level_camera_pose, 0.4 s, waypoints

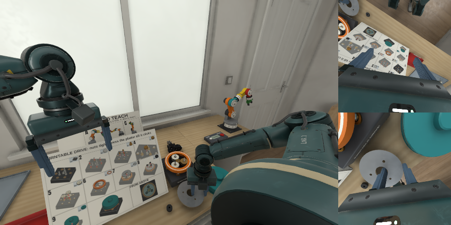R 130 535 354, 1 100 0, 100 -1 -6, 42. L -210 219 234, 0 100 0, -74 0 -68, 110. Base. Camera 574, 0 40 91, 100 0 0
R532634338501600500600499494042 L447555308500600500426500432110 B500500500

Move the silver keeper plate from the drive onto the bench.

R533639338501600501600499494034
